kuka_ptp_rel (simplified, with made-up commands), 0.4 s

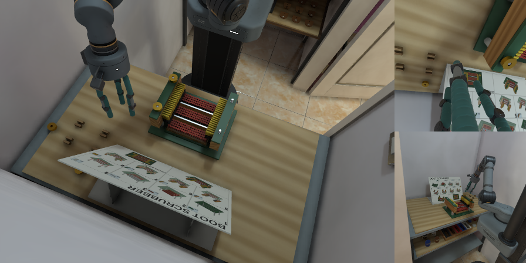R joints -26 59 30 89 1 63 61, 610 -111 164, 27 13 -96, -83 53 -16, 59. Torso joints 759. Base. Camera 887 208 838, -40 -11 -91, -37 93 5

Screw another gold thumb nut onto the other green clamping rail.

PTP_REL {A1 3.98, A2 -2.74, A3 5.71, A4 -4.13, A5 6.88, A6 -3.48, A7 -20.03}
